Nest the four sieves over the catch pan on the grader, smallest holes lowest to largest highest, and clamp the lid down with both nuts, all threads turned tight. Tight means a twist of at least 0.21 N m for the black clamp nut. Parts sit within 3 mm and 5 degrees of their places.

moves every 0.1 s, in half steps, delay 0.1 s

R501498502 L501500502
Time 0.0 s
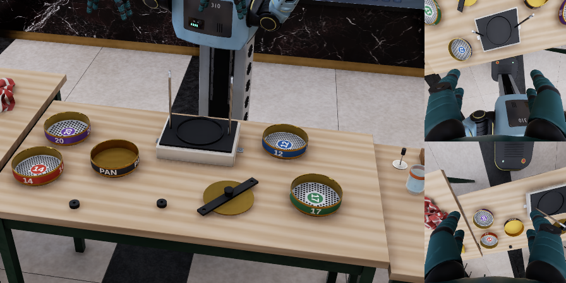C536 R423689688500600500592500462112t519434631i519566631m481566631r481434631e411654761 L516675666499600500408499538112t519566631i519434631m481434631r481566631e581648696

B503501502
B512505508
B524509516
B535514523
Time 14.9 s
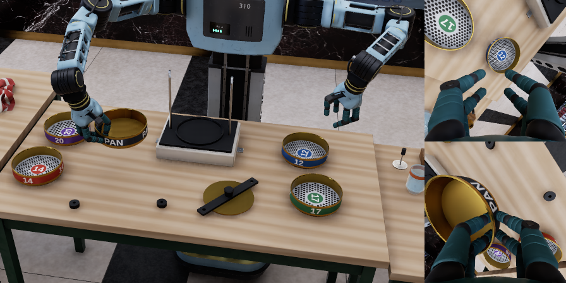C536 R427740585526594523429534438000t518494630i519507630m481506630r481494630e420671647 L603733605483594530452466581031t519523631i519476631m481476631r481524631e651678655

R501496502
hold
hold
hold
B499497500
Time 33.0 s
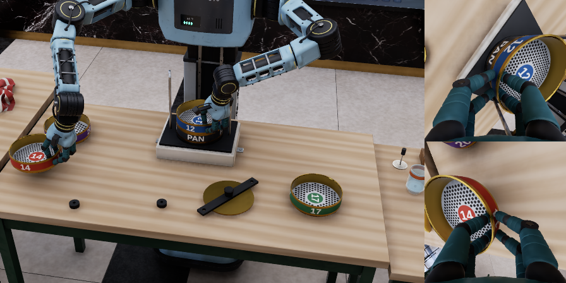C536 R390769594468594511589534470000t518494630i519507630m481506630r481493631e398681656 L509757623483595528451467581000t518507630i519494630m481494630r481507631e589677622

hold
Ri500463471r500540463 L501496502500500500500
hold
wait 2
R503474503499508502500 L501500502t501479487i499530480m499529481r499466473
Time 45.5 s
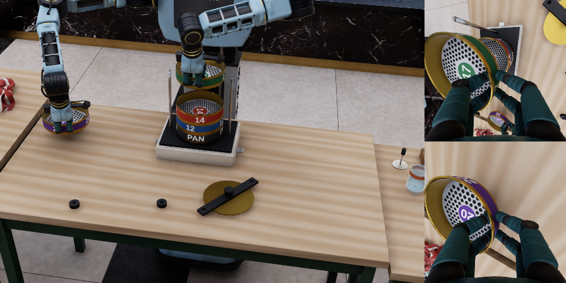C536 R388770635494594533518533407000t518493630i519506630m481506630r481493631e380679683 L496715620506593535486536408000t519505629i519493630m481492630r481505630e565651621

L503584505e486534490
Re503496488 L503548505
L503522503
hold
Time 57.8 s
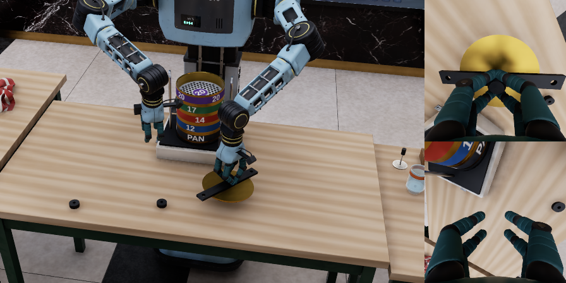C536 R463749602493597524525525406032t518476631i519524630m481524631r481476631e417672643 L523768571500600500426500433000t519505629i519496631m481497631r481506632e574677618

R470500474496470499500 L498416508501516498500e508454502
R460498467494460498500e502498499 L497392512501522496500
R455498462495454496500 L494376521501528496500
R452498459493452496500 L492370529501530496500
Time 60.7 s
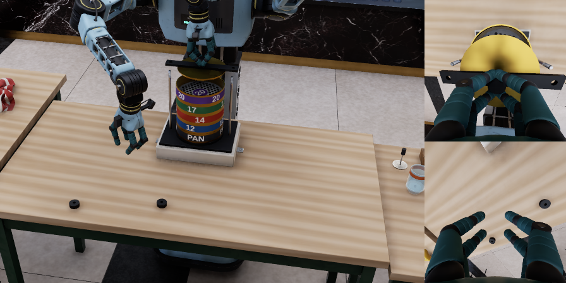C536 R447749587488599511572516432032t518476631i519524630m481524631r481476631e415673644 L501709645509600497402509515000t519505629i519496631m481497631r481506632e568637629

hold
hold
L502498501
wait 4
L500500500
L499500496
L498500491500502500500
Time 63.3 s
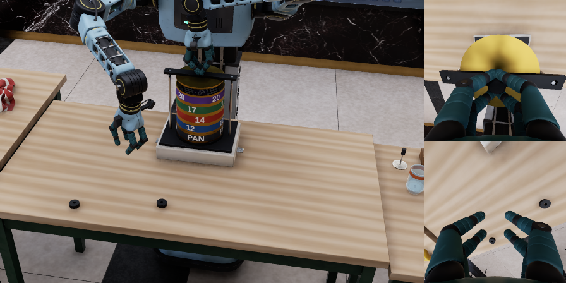C536 R447749587488599511572516432032t518476631i519524630m481524631r481476631e415673644 L500713640509600497402509516000t519505629i519496631m481497631r481506632e567640627

L501510502
L501510502
L501510502
L501512502
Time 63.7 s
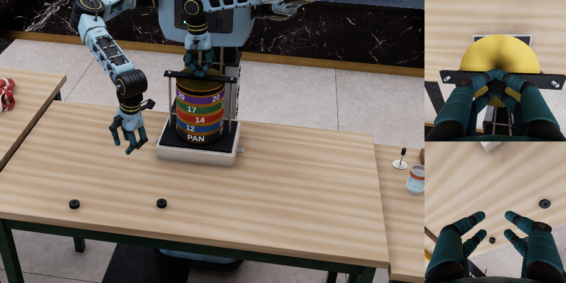C536 R447749587488599511572516432032t518476631i519524630m481524631r481476631e415673644 L500716640509600497402510516000t519505629i519496631m481497631r481506632e567641627

L501512502
L501512502
L499510502
L499510502
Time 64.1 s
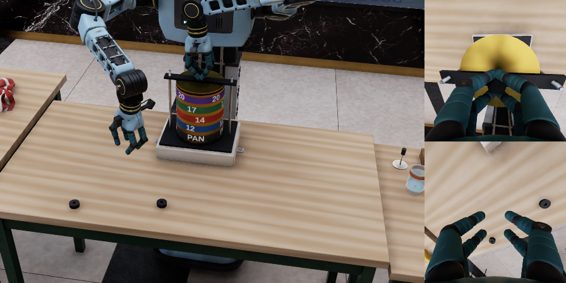C536 R447749587488599511572516432032t518476631i519524630m481524631r481476631e415673644 L500718640509600497402510516000t519505629i519496631m481497631r481506632e566642626

L501510502
hold
L501504502r500458463
hold
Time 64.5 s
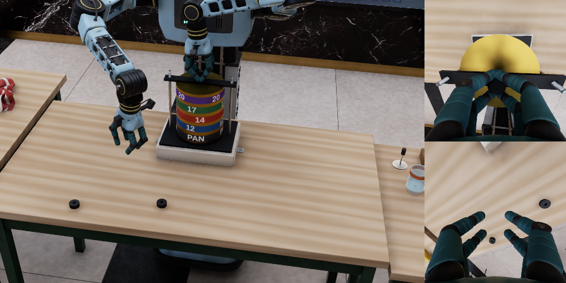C536 R447749587488599511572516432032t518476631i519524630m481524631r481476631e415673644 L500720640509600497402509516000t519505629i519496631m481496631r481505632e566642626

hold
L501498502
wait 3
L501498502
hold
Lt499476483i500539464m500539464r500459463
Lm500538464r500460463
Lt499478484i500537466m500536466r500461465
Lt499489491i500524480m500524480r500474479
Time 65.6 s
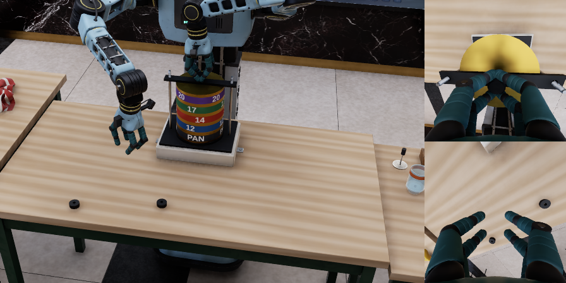C536 R447749587488599511572516432032t518476631i519524630m481524631r481476631e415673644 L500720640509600497402509516000t519505629i519496631m481496631r481506632e566642626

Lt499508499i500497496m500497496r500501495
Lt499521502i500477501m500478501r500521500
Lt499521503i500475503m500476502r500522501
Lt500516503i500478503m500481502r500521502
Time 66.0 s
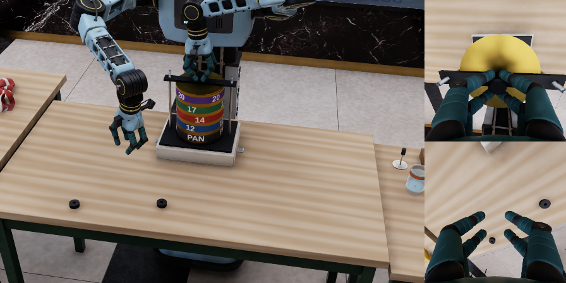C536 R447749587488599511572516432032t518476631i519524630m481524631r481476631e415673644 L500720640509600497402509516005t519513628i519492629m481492629r481509629e566642626

L499500502t500505501i500491501m500491501r500509501
Lt500499500i500498500m500498500r500502500
Li500502500r500498500
Lt500497500m500501500
Lr500498500
Lm500501500r500498500
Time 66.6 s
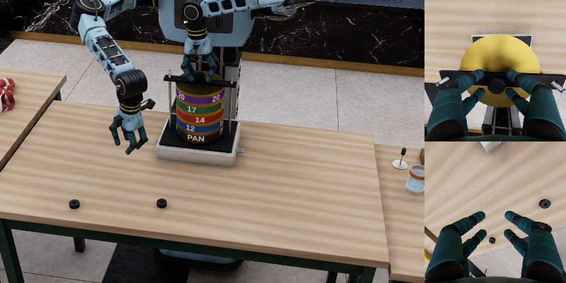C536 R447749587488599511572516432032t518476631i519524630m481524631r481476631e415673644 L500720640509600497402509516036t519526631i519474632m481474631r481527631e566642626

Li500501500m500501500
Lm500501500
L501500502t500499500i500502500m500502500r500499500
L501502502r500499500
L503500503
L503482503501496498500
L502460499500492500500
L498438491500484500500
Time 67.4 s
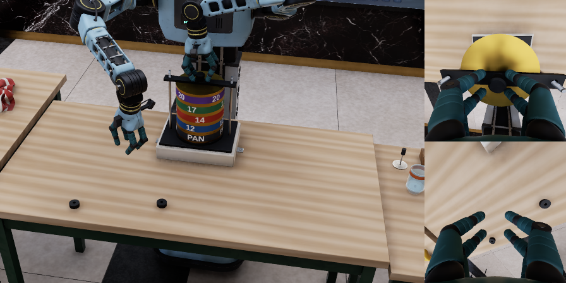C536 R447749587488599511572516432032t518476631i519524630m481524631r481476631e415673644 L500718640509600497402510515031t519524631i519477631m481476631r481524631e566642626

L498434479499478502500
L495452453499470502500
L494478427499462502500
L492508406499456502500
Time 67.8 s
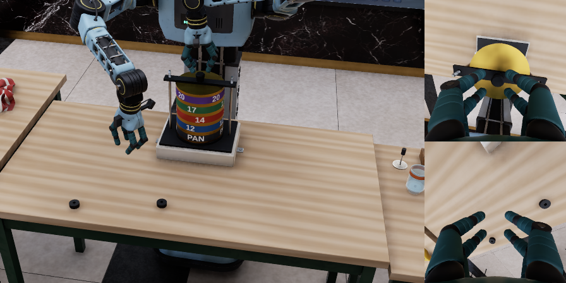C536 R447749587488599511572516432032t518476631i519524630m481524631r481476631e415673644 L500709635509600498400509501031t519524631i519477631m481476631r481524631e569639628

L490528393499454502500
L490542386499454504500e486528483
L490552385497454503500
L492558387497454503500
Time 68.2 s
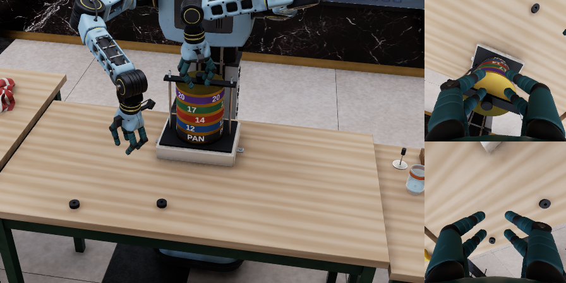C536 R447749586488599511572516432032t518476631i519524630m481524631r481476631e415673644 L498713617507600502403508475031t519524631i519477631m481476631r481524631e568643625

L491562389497454503500
L493566389497452503500
L494570392495452503500
L495576396494452505500
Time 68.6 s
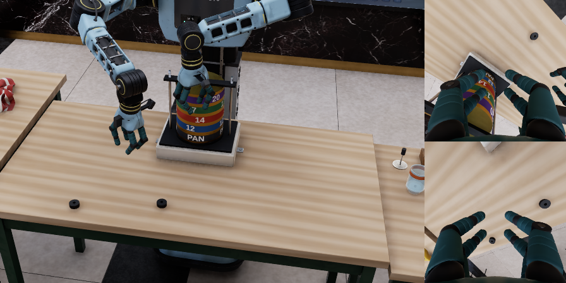C536 R447749587488599511572516432032t518476631i519524630m481524631r481476631e415673644 L496724598506600503414507450031t519524631i519477631m481476631r481524631e564650622

L495582403494454505500
L498594414495454503500
L499604427495454503500
L502616444493456502500
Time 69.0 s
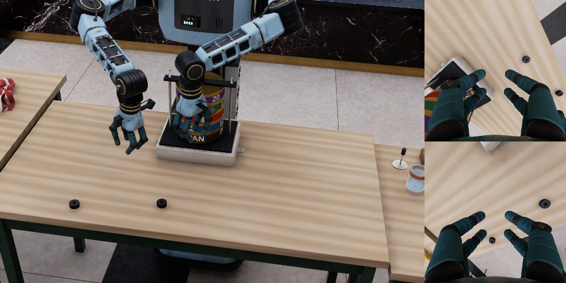C536 R447749587488599511572516432032t518476631i519524630m481524631r481476631e415673644 L495736583503600503428505431031t519524631i519477631m481477631r481524631e557660618

L501618463493462502500
L502602480495470503500
L500576492495480503500
L501544498498488501500
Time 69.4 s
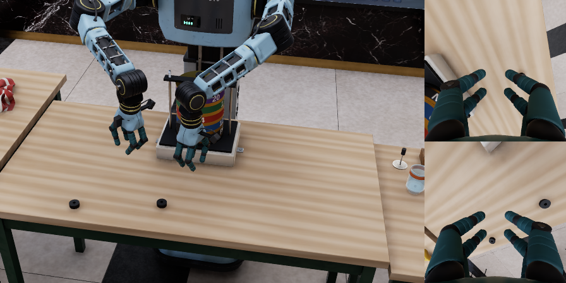C536 R447749586488599511572516432032t518476631i519524630m481524631r481476631e415673644 L495756574502600502447503415031t519524631i519477631m481477631r481524631e551672617

hold
hold
L501500504
hold
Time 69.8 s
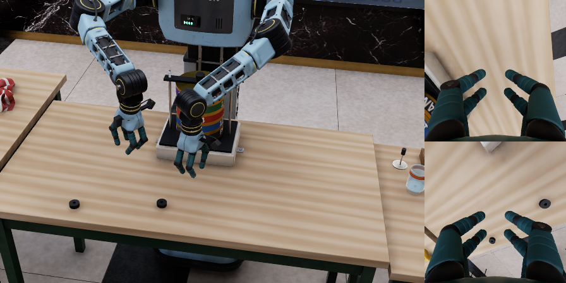C536 R447749587488599511572516432032t518476631i519524630m481524631r481476631e415673644 L495760574502600502451502413031t519524631i519477631m481477631r481524631e550676617

hold
B503496500
B510485500
B519471500
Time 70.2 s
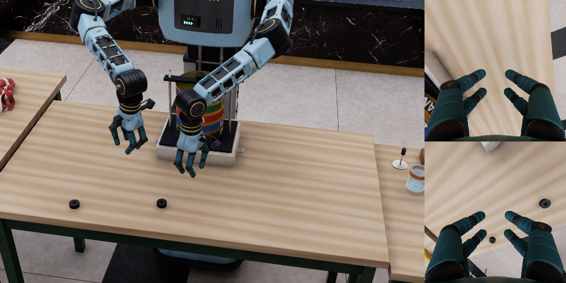C536 R446749586488599511572516432032t518476631i519524630m481524631r481476631e415673643 L495760574501600501451502413031t519524631i519477631m481477631r481524631e550676617

B526461500
B528459499
B525464499
B517475499
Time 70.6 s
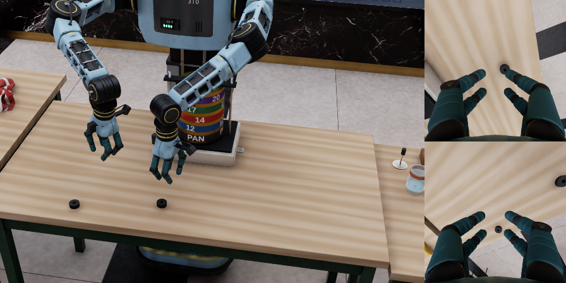C536 R427750578489599511572516432032t518476631i519524630m481524631r481476631e399673637 L476761566502600502450502413031t519524631i519477631m481477631r481524631e534676610

hold
hold
hold
hold
